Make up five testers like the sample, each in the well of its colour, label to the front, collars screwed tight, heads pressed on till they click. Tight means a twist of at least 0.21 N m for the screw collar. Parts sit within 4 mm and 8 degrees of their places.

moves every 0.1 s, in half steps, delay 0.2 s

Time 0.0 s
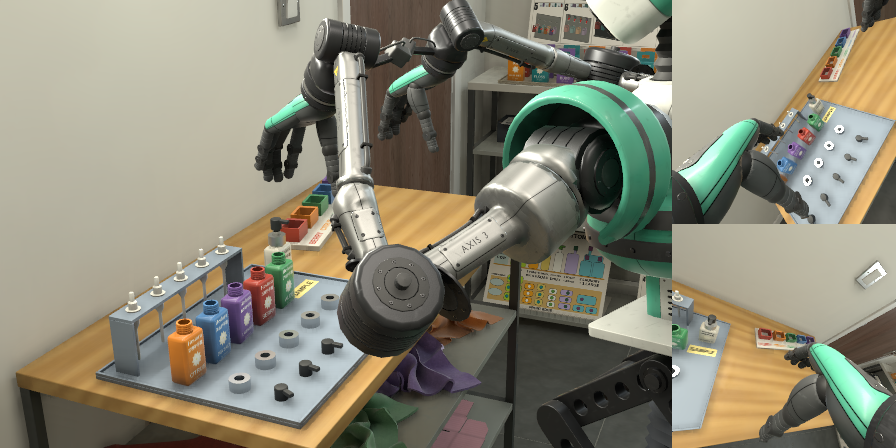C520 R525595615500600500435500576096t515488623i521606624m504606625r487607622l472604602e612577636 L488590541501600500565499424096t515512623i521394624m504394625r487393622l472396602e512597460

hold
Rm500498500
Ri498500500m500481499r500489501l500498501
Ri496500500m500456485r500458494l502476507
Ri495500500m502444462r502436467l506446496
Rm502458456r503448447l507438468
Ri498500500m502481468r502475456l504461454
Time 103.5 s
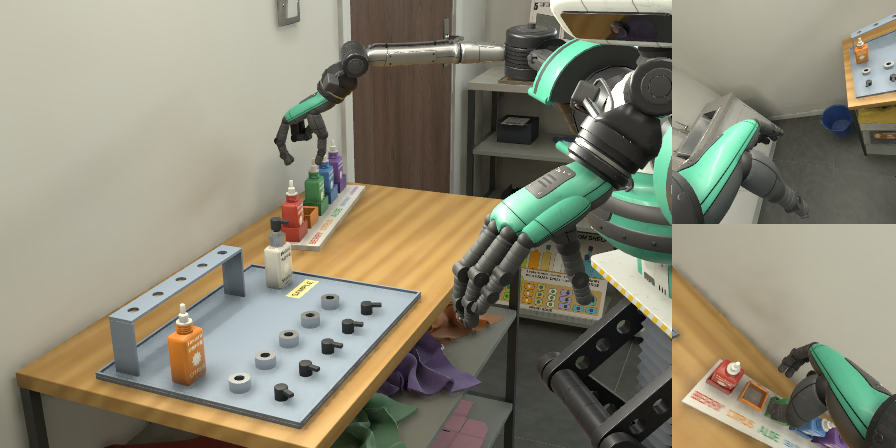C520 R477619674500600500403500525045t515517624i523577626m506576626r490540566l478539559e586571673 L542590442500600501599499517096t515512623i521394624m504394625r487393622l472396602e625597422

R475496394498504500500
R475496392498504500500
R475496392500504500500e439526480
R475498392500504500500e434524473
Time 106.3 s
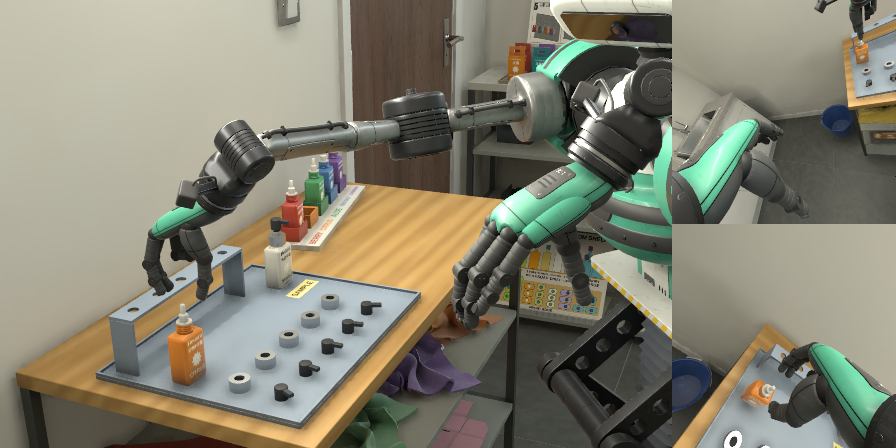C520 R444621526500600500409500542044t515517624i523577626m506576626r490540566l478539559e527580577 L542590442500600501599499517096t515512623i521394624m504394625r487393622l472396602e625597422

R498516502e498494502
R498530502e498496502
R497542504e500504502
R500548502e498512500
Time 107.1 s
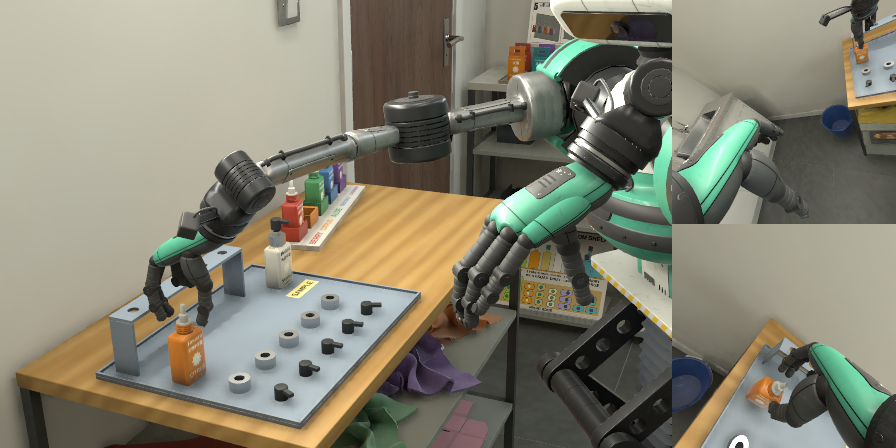C520 R444632526500600500409500542044t515517624i523577626m506576626r490540566l478539559e527582577 L542590442500600501599499517096t515512623i521394624m504394625r487393622l472396602e625597422

R500520500
hold
hold
Rt500503500i500497500m500497500
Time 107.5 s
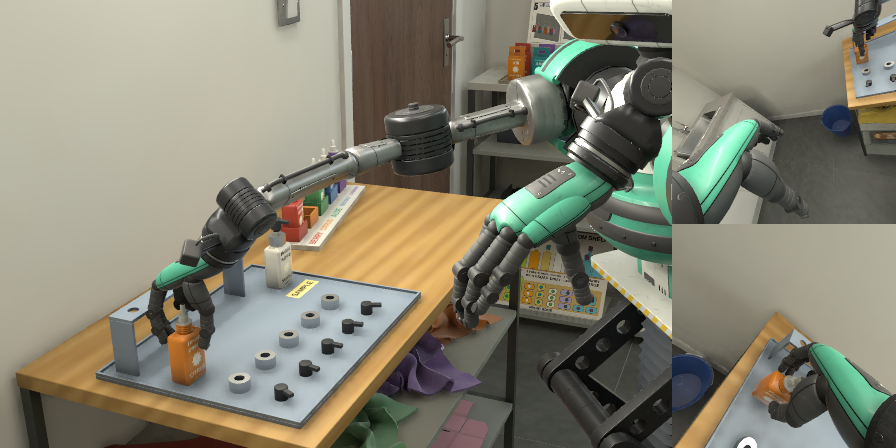C520 R444639526500600500409500542044t515517624i523577626m506576626r490540566l478539559e528586576 L542590442500600501599499517096t515512623i521394624m504394625r487393622l472396602e625597422

Rt500505500i500495500m500494500
hold
Rt500504500i500495500m500494500
Rt500504500i500495500m500494500
Rt500504500i500495500m500494500
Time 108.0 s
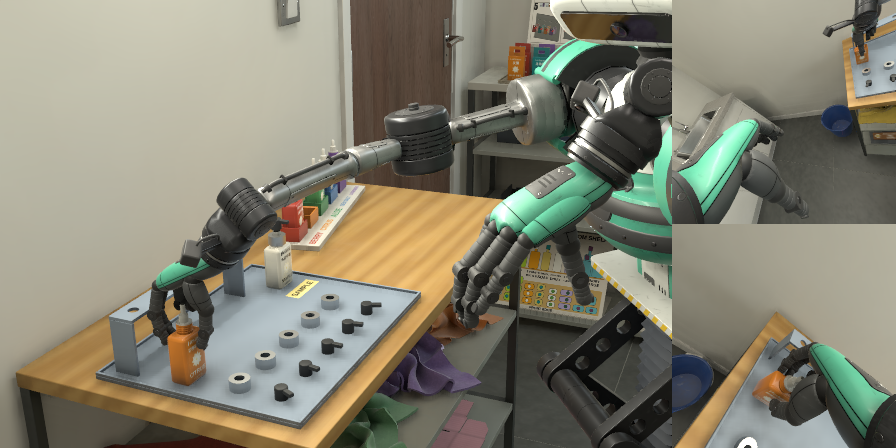C520 R444639526500600500409500542036t515521624i523573625m506572626r490540566l478539559e528586576 L542590442500600501599499517096t515512623i521394624m504394625r487393622l472396602e625597422

Rt500504500i500495500m500494500
Rt500499500i500497500m500500499
Rt501512497i500495498m500494497r500500499
Rt502525493i499490497m499489495r500500497l501500497
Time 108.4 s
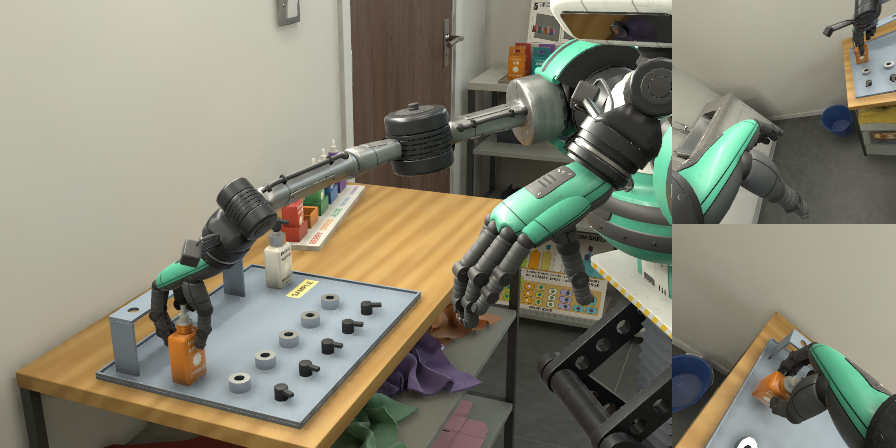C520 R444639526500600500409500542029t515523625i523568626m506567626r490540566l478539559e528586576 L542590442500600501599499517096t515512623i521394624m504394625r487393622l472396602e625597422

Rt504534487i498485495m499484493
Rt503532488r500500497
Rt503532488i498484495m499483493r500500497l501501498
R502496500t503531489r500500497l501501498
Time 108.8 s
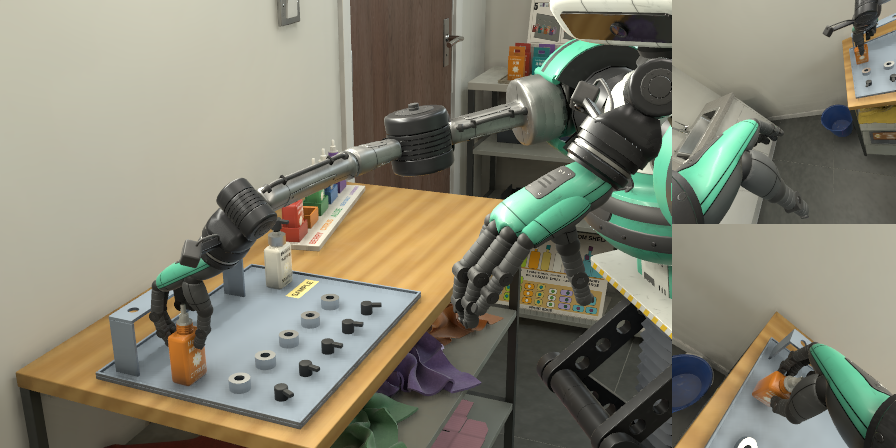C520 R444639526500600500409500542026t515525624i524567625m506566625r490540564l479539557e528586576 L542590442500600501599499517096t515512623i521394624m504394625r487393622l472396602e625597422

R503482505r500500497l500500498
R506464511r500500497l500500498
R516450535
R527444560r500501497l500501498
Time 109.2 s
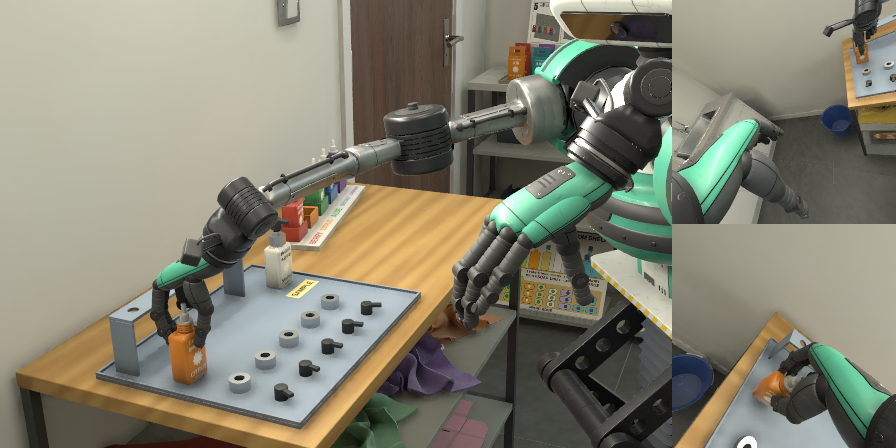C520 R444638526500600500409500542026t515525624i523567625m506566625r490540560l479540554e527585577 L542590442500600501599499517096t515512623i521394624m504394625r487393622l472396602e625597422

R533448583500498498500e486484621
R537456594500496498500e495484625
R536460600500496498500r499501499l500501499e506486621
R534460600e516488613
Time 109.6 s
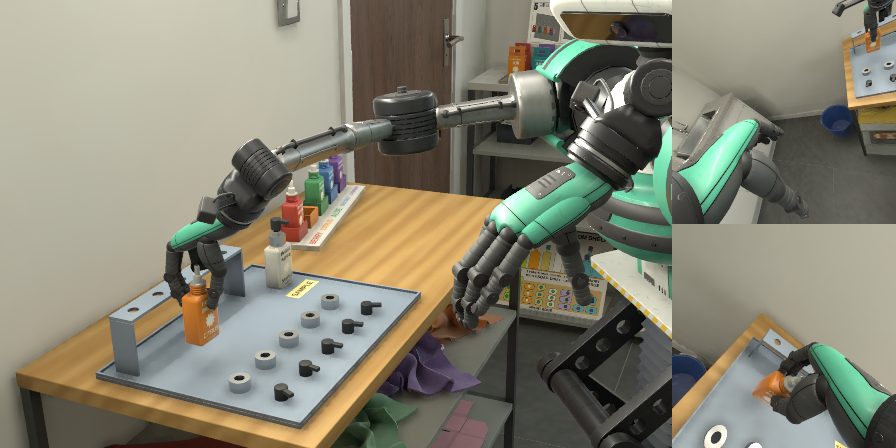C520 R449627537499600500409499541026t515525624i523567625m506566625r491541557l479541552e523582596 L542590442500600501599499517096t515512623i521394624m504394625r487393622l472396602e625597422

R530458599498496498500e523488604
R528460601r500502499e529488597
R526458602500496498500
R526458602500496498500
